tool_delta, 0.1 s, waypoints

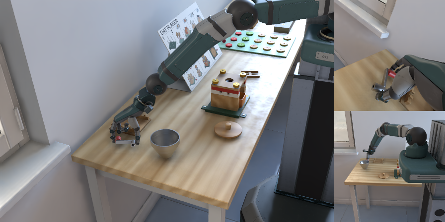R -186 821 1083, -4 97 -26, -98 1 19, 48, tips 16 4 125, 15 89 125, 6 45 63. Base. Camera 849, -3 54 84, 100 5 0

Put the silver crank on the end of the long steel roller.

R497490480499500499485t500515500i501485500m500500500
